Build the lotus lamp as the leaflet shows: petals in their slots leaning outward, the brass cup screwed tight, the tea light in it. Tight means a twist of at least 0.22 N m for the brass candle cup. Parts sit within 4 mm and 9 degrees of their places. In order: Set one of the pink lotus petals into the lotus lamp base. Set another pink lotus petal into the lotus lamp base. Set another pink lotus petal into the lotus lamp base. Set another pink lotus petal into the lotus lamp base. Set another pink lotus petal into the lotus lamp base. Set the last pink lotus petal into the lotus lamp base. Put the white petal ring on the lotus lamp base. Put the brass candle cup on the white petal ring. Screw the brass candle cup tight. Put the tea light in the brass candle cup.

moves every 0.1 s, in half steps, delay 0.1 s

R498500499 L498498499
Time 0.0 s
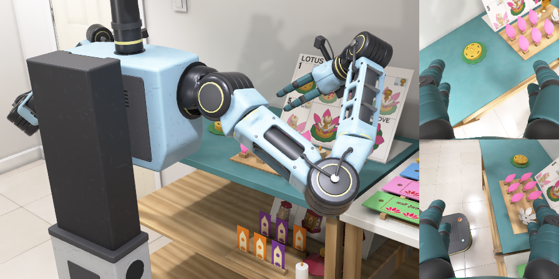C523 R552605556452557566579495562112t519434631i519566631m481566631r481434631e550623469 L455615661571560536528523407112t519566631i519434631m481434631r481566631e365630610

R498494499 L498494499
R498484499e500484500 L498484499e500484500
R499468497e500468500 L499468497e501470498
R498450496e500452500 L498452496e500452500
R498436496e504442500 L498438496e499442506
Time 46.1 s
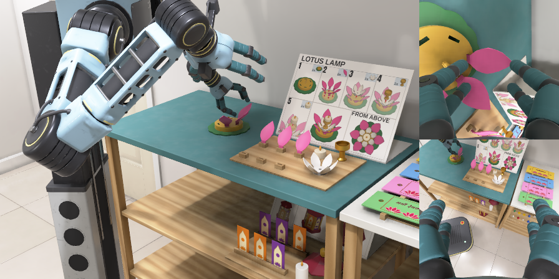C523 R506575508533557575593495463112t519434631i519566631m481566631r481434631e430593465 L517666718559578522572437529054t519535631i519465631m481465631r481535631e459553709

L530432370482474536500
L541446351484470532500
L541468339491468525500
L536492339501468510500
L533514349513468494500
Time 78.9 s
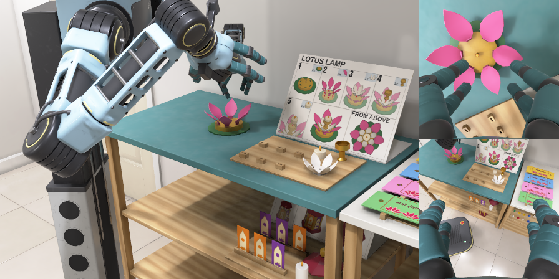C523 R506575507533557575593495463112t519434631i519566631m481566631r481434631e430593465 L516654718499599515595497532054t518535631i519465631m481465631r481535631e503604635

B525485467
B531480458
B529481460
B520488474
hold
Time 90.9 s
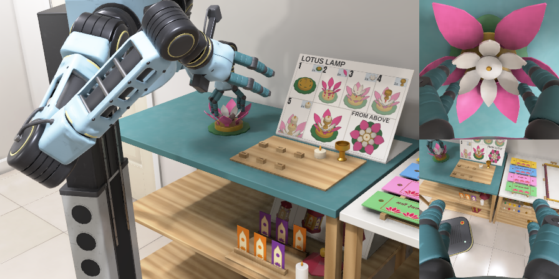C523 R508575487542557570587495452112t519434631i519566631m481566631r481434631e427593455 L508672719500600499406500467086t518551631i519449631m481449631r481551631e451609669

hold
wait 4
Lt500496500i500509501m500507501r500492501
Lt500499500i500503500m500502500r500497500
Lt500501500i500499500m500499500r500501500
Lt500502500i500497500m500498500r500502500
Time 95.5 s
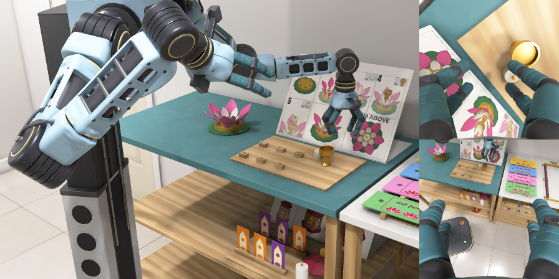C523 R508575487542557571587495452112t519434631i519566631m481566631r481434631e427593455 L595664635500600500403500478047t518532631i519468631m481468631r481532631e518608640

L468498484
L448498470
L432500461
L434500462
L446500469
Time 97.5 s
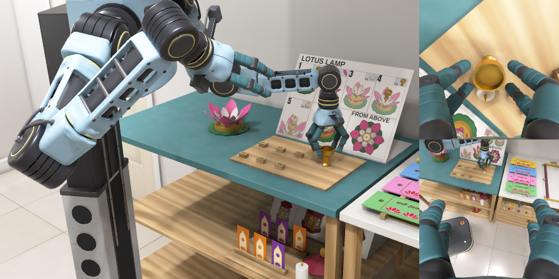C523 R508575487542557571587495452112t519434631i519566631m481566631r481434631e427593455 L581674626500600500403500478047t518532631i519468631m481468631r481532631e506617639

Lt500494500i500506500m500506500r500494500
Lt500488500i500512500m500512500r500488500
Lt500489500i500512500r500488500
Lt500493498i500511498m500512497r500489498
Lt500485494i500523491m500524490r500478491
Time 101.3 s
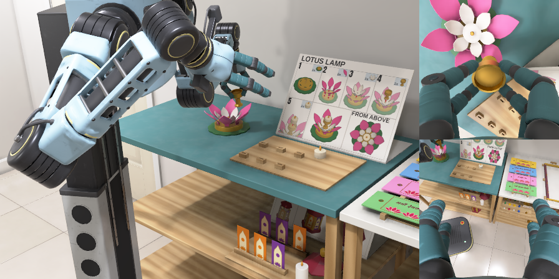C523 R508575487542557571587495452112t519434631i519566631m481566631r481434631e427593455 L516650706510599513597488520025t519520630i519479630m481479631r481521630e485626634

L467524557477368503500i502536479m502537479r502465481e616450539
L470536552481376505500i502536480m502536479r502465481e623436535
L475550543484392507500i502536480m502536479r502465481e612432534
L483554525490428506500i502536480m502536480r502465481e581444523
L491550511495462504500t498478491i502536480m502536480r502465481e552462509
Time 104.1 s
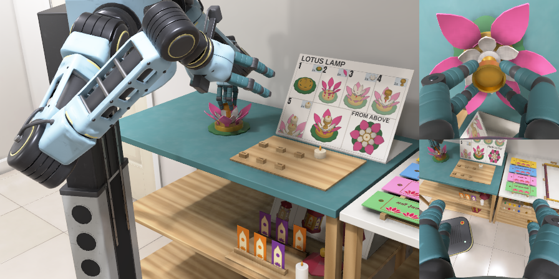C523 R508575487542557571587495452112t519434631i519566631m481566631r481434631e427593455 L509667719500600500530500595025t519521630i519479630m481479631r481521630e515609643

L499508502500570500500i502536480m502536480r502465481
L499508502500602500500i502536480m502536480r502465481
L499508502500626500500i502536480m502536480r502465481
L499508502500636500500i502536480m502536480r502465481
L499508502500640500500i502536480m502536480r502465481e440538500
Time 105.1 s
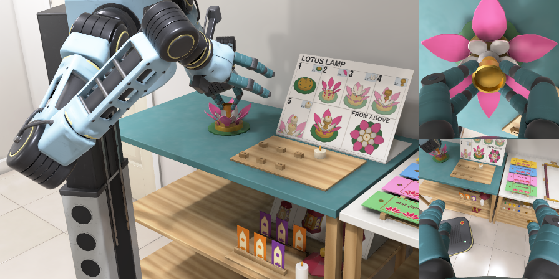C523 R508575487542557571587495452112t519434631i519566631m481566631r481434631e427593455 L509667719499600501596501471025t519521630i519479630m481479631r481521630e499620644

L499506502498642499500i502536480m502536480r502465481
L499508502498642499500i502536480m502536480r502465481
L499508502498642499500i502536479m502536479r502465480
L499506502498642499500t499479492i502536480m502536480r503465481
L499506502498642499500i502536480m503536480r503465481
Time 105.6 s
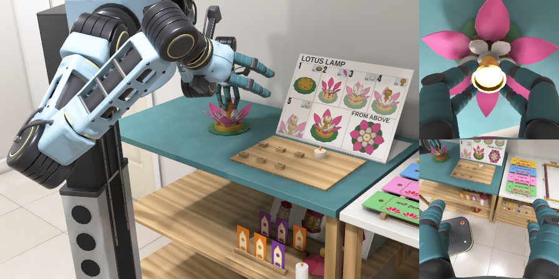C523 R508575487542557571587495452112t519434631i519566631m481566631r481434631e427593455 L509667719500600501528501404025t519521630i519479630m481479630r481521630e486623647

L499506502498642499500i502536480m503536480r503465481
L499508502498642499500i503536480m503536480r503465481
L499506502500642500500i503536480m503536480r503465481
L500506500500642500500i503536480m503536480r503465481
L500506500500642500500i503536480m503536480r503465481
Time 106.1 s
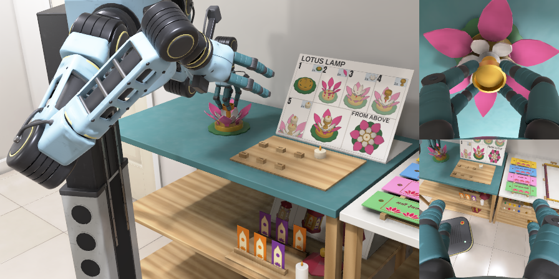C523 R508575487542557571587495452112t519434631i519566631m481566631r481434631e427593455 L509667719500600501435500424025t519521630i519479630m481479630r481521630e472622653

L500506500497642501500i503536480m503536480r503465481
L500506500497642501500i503536480m503536480r503465481
L500506500497642501500i503536480m503536480r503465481
L500506500498642499500i503536480m503536480r503465481
L500506500498642499500i503536480m503536480r503465481
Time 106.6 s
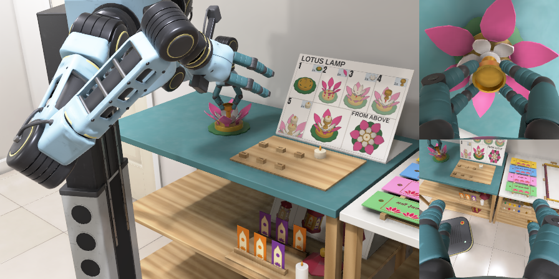C523 R508575487542557571587495452112t519434631i519566631m481566631r481434631e427593455 L509667719500600500401500512025t519521630i519479630m481479630r481521630e461618660

L500506500500640500500i503536480m503536480r503465481
L500506500500640500500t499478491i503536479m503536480r503465480
L500506500499634502500t499483494i502528486m502528486r502472487
L500504500497598501500t500494499i501510497m501510497r501490497
L500500500497556501500t500501500i500499500m500499500r500501500
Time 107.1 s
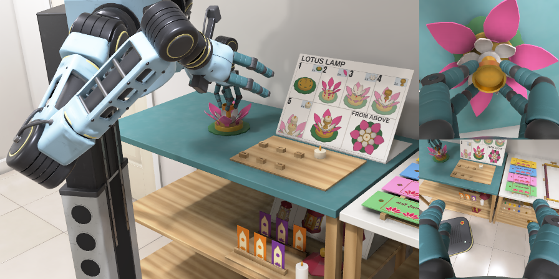C523 R508575487542557571587495452112t519434631i519566631m481566631r481434631e427593455 L508667719500600501452499588026t519521630i519479630m481479630r481521630e452610668

Lt500503500i500497500m500497500r500503500
L500500500t500505500i500496500m500495500r500504500
Lt500508500i500492500m500491500r500508500
Lt500508500i500491500
Lt500504500i500495500m500495500
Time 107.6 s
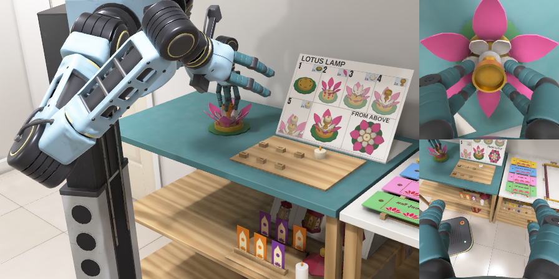C523 R508575487542557570587495452112t519434631i519566631m481566631r481434631e427593455 L509667719500600499467500594040t519529631i519472630m481472631r481528631e451608670

Li500498501
L500498500500492500500
L500496500500476500500
L499496502500444500500
L497498501500406500500r500500501e523530472
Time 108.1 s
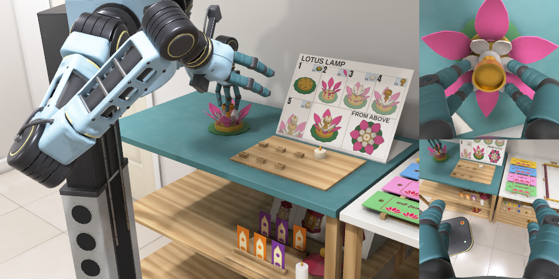C523 R508575487542557570587495452112t519434631i519566631m481566631r481434631e427593455 L509667719499600499460500592046t519531630i519468631m481469631r481531630e451608670

L498498499500376500500
L499500497500360500500
L498500499502352501500
L500500500502350501500
L500500500500348500500
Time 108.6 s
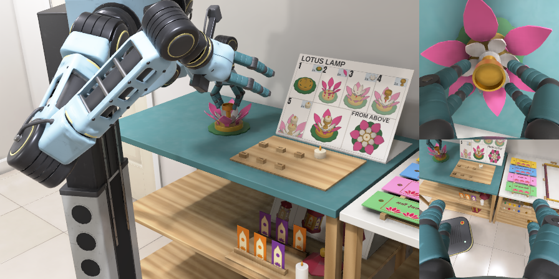C523 R508575487542557570587495452112t519434631i519566631m481566631r481434631e427593455 L509666719500600500404500527046t519531630i519468631m481469631r481531631e457615664

L498502499500350500500
L498502499500350500500
L498500499499350502500e567526460
L498500499500348500500
L498500499500348500500
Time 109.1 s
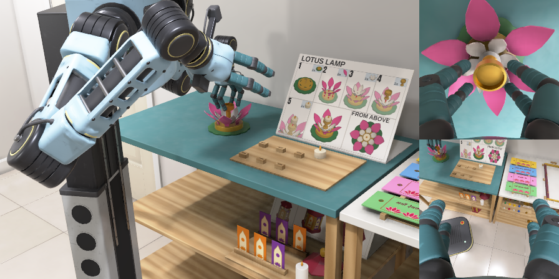C523 R508575487542557570587495452112t519434631i519566631m481566631r481434631e427593455 L508667719501600500430500429046t519531630i519468631m481469631r481531631e467621656

L500500500499348502500
L498500499499350502500
L498500499499350502500
L498500499501350503500
L500500500501350503500
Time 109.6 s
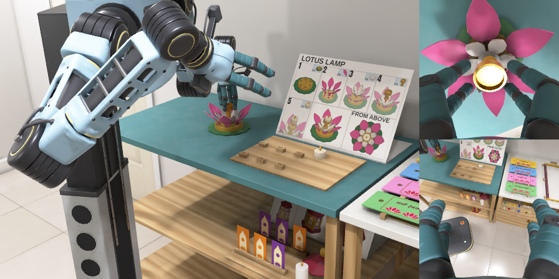C523 R508575487542557570587495452112t519434631i519566631m481566631r481434631e427593455 L508667719501600499528499404046t519531630i519468631m481469631r481531631e482623649

L500500500501350503500
L500500500502350501500t500498500i500505499m500504500r500495499
L498500499502348501500t500490498i500517496m500516497r500483496
L497500501502348501500t500497500i500506499m500505500r500494499
L497498501499350502500t500488497i500517495m500517495r500483495
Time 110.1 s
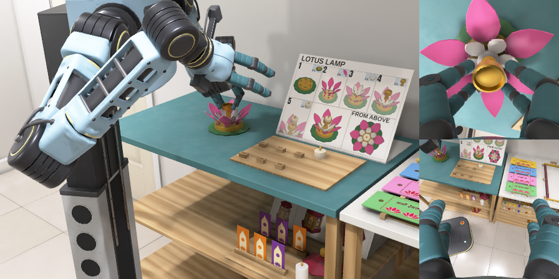C523 R508575487542557570587495452112t519434631i519566631m481566631r481434631e427593455 L509667719501600500598499478033t519526630i519477630m481476630r481523630e497620644

L499498502499376502500t500484496i500524492m500523492r500476491e550474496
L499498502499420502500t500477491i500534483m500534483r500465482
Li500533483
L499498502t499481492r500466482
Lt499487496i500526489m500524490r500474489
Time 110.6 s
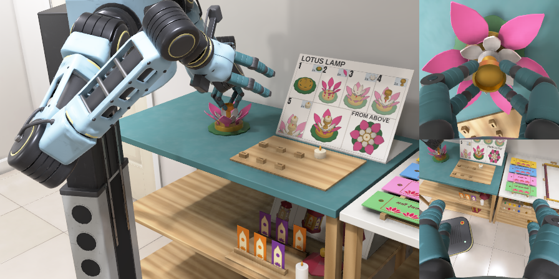C523 R508575487542557571587495452112t519434631i519566631m481566631r481434631e427593455 L509667719500600500590500543024t520520629i519479630m481480629r481521630e506616643

Lt499490497i500523491m500521492r500477491
Li500523490
Lt499486495i500527488m500525489r500473488
L499500502500502500500t499482493i500532484m500531485r500468484
L499504502500514500500t499481492i500534482m500532483r500466482
L497508501500534500500
L497508501501570498500
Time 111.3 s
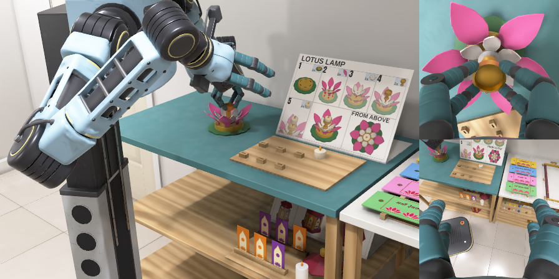C523 R508575487542557571587495452112t519434631i519566631m481566631r481434631e427593455 L509667719500600500592500540024t520520629i519479630m481480629r481521630e506616643

L497508501501604498500
L499508502500626500500
L499508502500638500500
L499508502500642500500
L499508502500644500500e425522515
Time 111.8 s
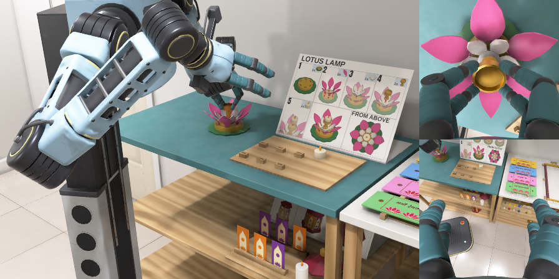C523 R508575487542557571587495452112t519434631i519566631m481566631r481434631e427593455 L509667719500600501594501466024t520520629i519479630m481480629r481521630e498620644

L499508502498644499500
L499508502498644499500
L499508502498646499500
L499508502498646499500
L499506502498644499500
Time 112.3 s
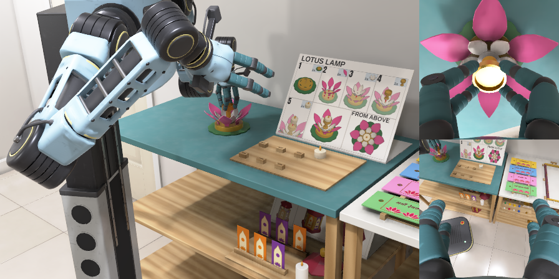C523 R508575487542557571587495452112t519434631i519566631m481566631r481434631e427593455 L508667719500600501522501402024t520520629i519480630m481480629r481521630e484623648

L499506502498644499500
L499508502500644500500
L499506502500644500500
L499506502498644499500
L499508502497644501500
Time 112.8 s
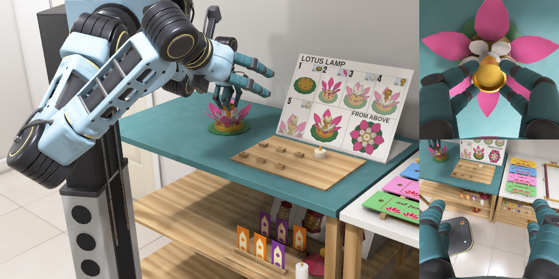C523 R508575487542557571587495452112t519434631i519566631m481566631r481434631e427593455 L509667719500600501430501429024t520520629i519480630m481480629r481521630e471622654

L499508502497646501500
L499506502500646500500
L499506502498644499500
L499508502498644499500t498482493i501533482m501531484r501466482
L499508502500644500500
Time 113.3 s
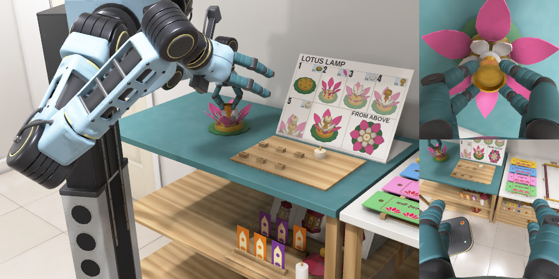C523 R508575487542557571587495452112t519434631i519566631m481566631r481434631e427593455 L509667719500600500402500522024t520520629i519480630m481480629r481521630e459617662

L499506502500644500500e464464535
L499506502500644500500
L499506502499636502500t499486495i501526488m501524489r501474488
L500504500499600502500t500495498i500509497m500509497r500491497
L499500502t500501500i500499500m500499500r500501500
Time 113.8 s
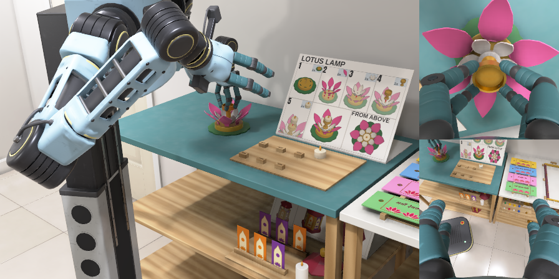C523 R508575487542557571587495452112t519434631i519566631m481566631r481434631e427593455 L509667719500600500463500593025t519521629i519479629m481480629r481521630e451609669

L499500502498524499500t500503500i500497500m500497500r500503500
Lt500504500i500496500m500496500r500504500
L500500500t499508501i500493501m500493501r500507501
Lt499509502i500492501m500491501r500508501
L500498500t499505502m500493501r500505501
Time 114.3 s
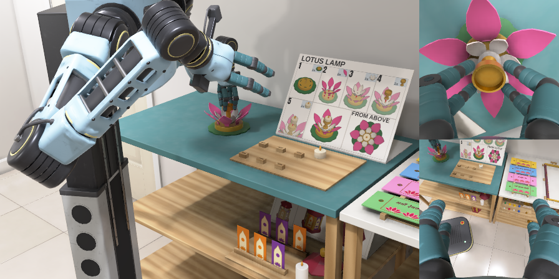C523 R508575487542557571587495452112t519434631i519566631m481566631r481434631e427593455 L509667719500600500479500598039t519528630i519473630m481473630r481527630e450607671

Li500497501m500497501
hold
L500500500500498500500
L498498499500484500500
L498498499500462500500
L498496499500424500500
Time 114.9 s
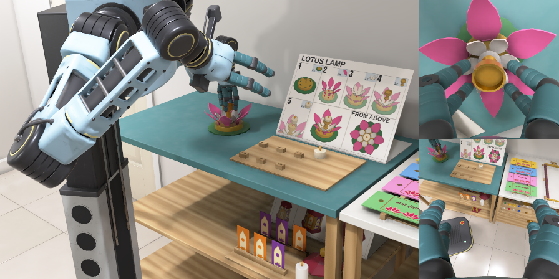C523 R508575487542557570587495452112t519434631i519566631m481566631r481434631e427593455 L509667719500600500477500597046t518531631i519468631m481469631r481531631e450607671

L498498499500388500500e527536469
L497500501500362500500
L500500500500352500500
L500500500499348502500
L498500499499346502500
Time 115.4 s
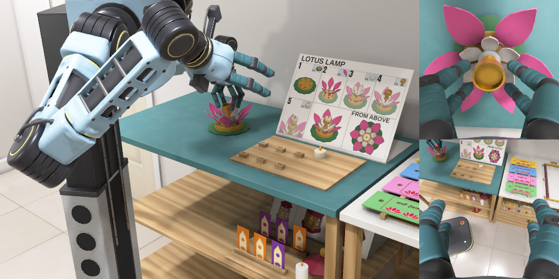C523 R508575487542557570587495452112t519434631i519566631m481566631r481434631e427593455 L508667719501600500417501556046t518531631i519468631m481469631r481531631e455613665

L498502499499344502500
L498502499500344500500
L498500499500346500500e563530458
L498500499500346500500
L498500499499346502500
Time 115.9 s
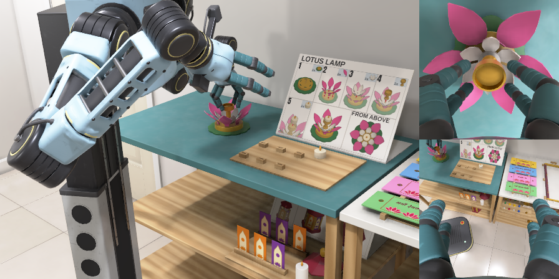C523 R508575487542557570587495452112t519434631i519566631m481566631r481434631e427593455 L508667720501600500412501452046t518531631i519468631m481469631r481531631e465620657

L498500499501346503500
L498500499501346503500
L500500500501346503500
L500500500500346500500
L500500500500346500500
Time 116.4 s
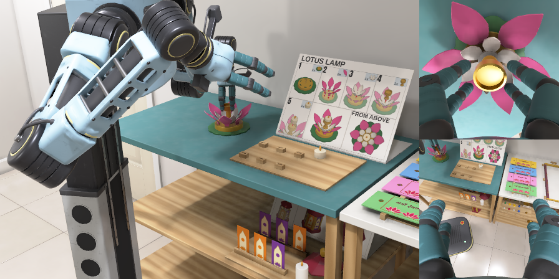C523 R508575487542557570587495452112t519434631i519566631m481566631r481434631e427593455 L508667720501600500502500400046t518531631i519468631m481469631r481531631e479623650

L498500499500346500500
L498500499499346502500i500501500
L498500499501346503500t500494499i500510499m500509499r500491499
L500500500501346503500t500497500i500503500m500503500r500497500
L500500500501346503500t500492498i500512497m500513497r500488497
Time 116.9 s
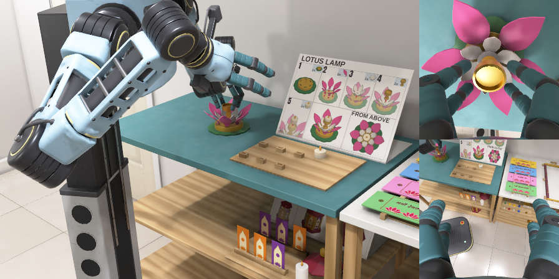C523 R508575487542557570587495452112t519434631i519566631m481566631r481434631e427593455 L508667719501600500589499455043t518530631i519470631m481470631r481529631e495621645

L499498502501354503500t500496500i500504500m500504500r500497500
L499498502499394502500t500496501i500504501m500504501r500497501
L499498502502440501500t500498500i500504500m500504500r500496500
Lt500488496i500520493m500520493r500480493
Lt500479491i500533483m500533483r500467484
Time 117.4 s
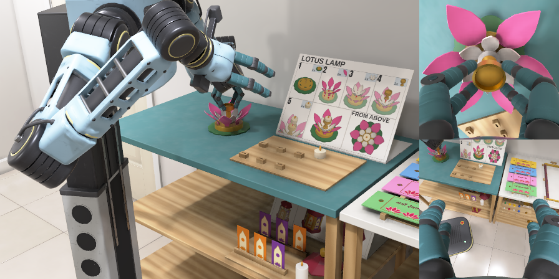C523 R508575487542557571587495452112t519434631i519566631m481566631r481434631e427593455 L509667719500600500592500539031t518524631i519477631m481477631r481523631e507616643

L497500501500498500500t500477490i500537480m500537480r500464481
Lm500535481
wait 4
L496498502
hold
hold
L497502501500514500500
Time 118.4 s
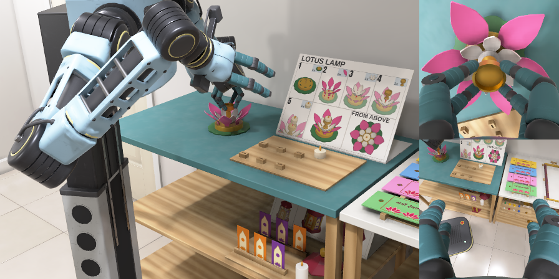C523 R508575487542557571587495452112t519434631i519566631m481566631r481434631e427593455 L509667719500600500591500543026t519521629i519479630m481479630r481521630e507615643

L497508501500534500500e478512499
L497508501500570500500e462520502
L497508501500604500500e450526504
L497508501500628500500e441528506
L497506501500638500500e436526507
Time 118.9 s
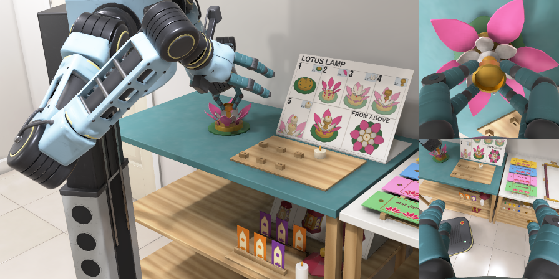C523 R508575487542557571587495452112t519434631i519566631m481566631r481434631e427593455 L509667719500600500600500503026t519521629i519479630m481479630r481521630e502618644

L497506501500642500500
L497506501498644499500
L497506501498644499500
L497506501498644499500
L497506501498644499500
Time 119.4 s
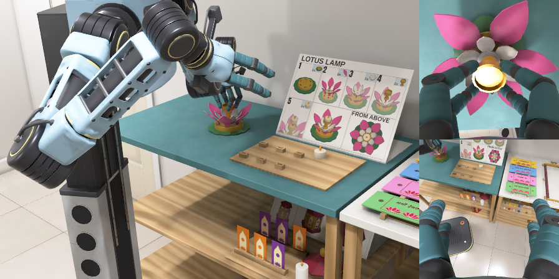C523 R508575487542557571587495452112t519434631i519566631m481566631r481434631e427593455 L508667719500600501558501418026t519521629i519479630m481479630r481521630e489622646

L497506501500644500500
L497506501500644500500
L497506501498644499500
L497506501498644499500
L498506499497644501500
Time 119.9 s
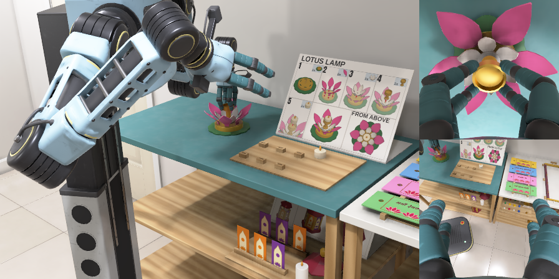C523 R508575487542557571587495452112t519434631i519566631m481566631r481434631e427593455 L508667719500600501463501407026t519521629i519479630m481479630r481521630e476623651

L498506499498644499500
L498506499498644499500
L498506499498644499500
L498506499499644502500t499480492i501535481m501534482r501465481
L498506499499644502500
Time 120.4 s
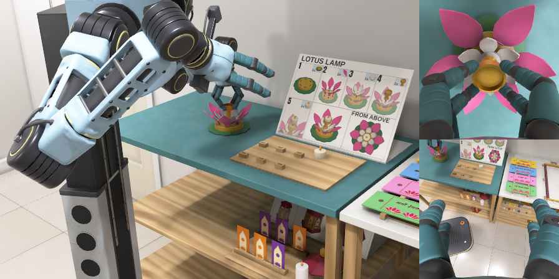C523 R508575487542557571587495452112t519434631i519566631m481566631r481434631e427593455 L508667719500600500402500482025t519521629i519479630m481479630r481521630e463619658

L498506499499644502500
L498506499497644501500
L498506499498644499500
L498506499498644499500i501535481m501534482r501465481
L498506499500636500500t499484495i501528487m501527488r501472487e473464531
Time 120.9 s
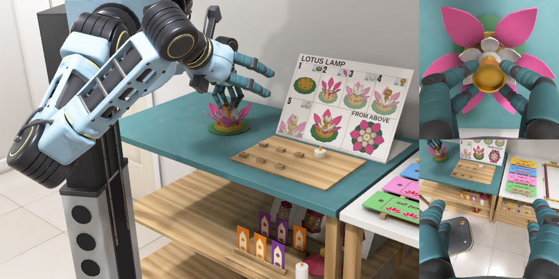C523 R508575487542557571587495452112t519434631i519566631m481566631r481434631e427593455 L509667719500600500432500573025t519521629i519479630m481479630r481521630e454612666

L498502499499600502500t500495499i500510497m500510497r500490497
L497500501t500501500i500499500m500499500r500501500
L497500501t500503500i500497500m500497500r500503500
Lt500504500i500495500m500495500r500504500
L498500499t499508500i500492500m500492500r500508500
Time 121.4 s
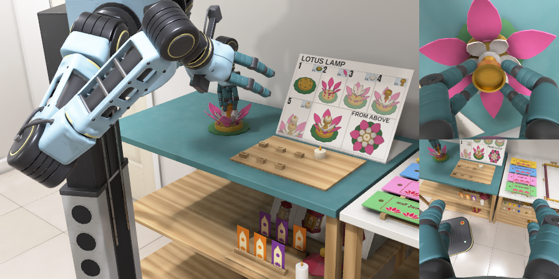C523 R508575487542557571587495452112t519434631i519566631m481566631r481434631e427593455 L508667719499600500478500598032t520524630i519476631m481476630r481524630e450607671

Lt499506501m500492501r500508501
Lm500495501r500505501
L500498500
hold
Li500500501
L503500499
Lt500501500
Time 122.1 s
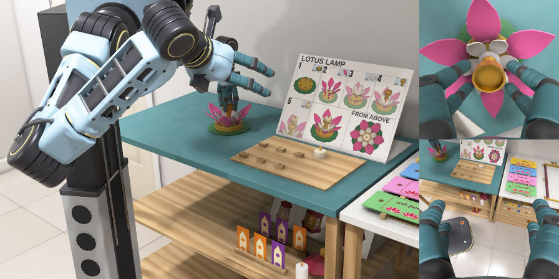C523 R508575487542557571587495452112t519434631i519566631m481566631r481434631e427593455 L508667719499600500479500598046t519531631i519469631m481469631r481531631e450607671

hold
hold
hold
L498498499500484500500
L497496501500462500500
L497496501500422500500
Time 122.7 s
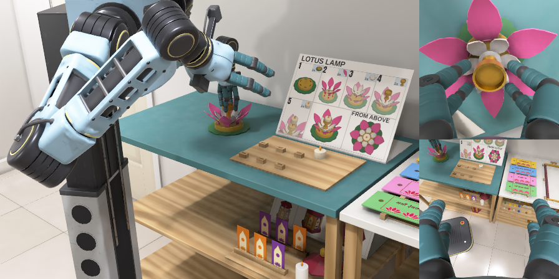C523 R508575487542557571587495452112t519434631i519566631m481566631r481434631e427593455 L509667719499600500477500597046t519531631i519469631m481469631r481531631e450607671

L498498499500388500500
L498500499500362500500
L500500500500352500500e539544460
L500500500500348500500
L500500500500346500500
